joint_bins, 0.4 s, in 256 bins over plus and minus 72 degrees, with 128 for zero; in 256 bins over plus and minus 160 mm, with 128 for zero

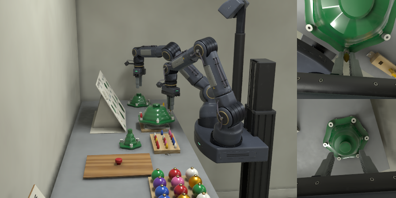R joints 1 41 -68 59 27 84 -36, 459 -551 983, 0 0 -100, -34 -94 0, 54. L joints -56 39 -1 94 -12 64 93, 308 -126 948, 0 0 -100, 50 -87 0, 12. Torso joints 452. Base. Camera 605 1850 1524, -8 -96 -26, -100 9 0

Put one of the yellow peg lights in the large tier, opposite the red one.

128 128 128 128 128 128 128 125 128 129 128 129 128 126 128 18 128 128 128 128
